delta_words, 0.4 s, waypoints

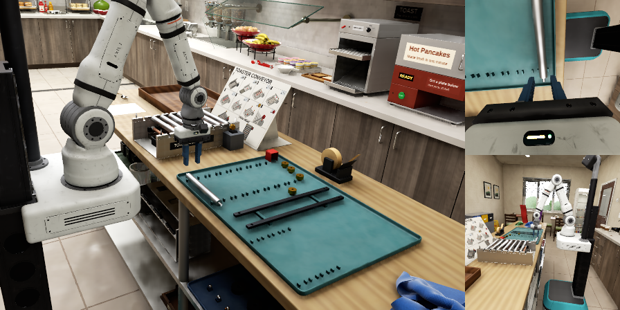R -105 553 1225, 0 100 0, -84 0 -54, 32. Base. Camera 635, 2 39 92, 100 -6 0

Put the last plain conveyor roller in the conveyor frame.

R right 3 down 3 near 8 tipaway 0 B500500500
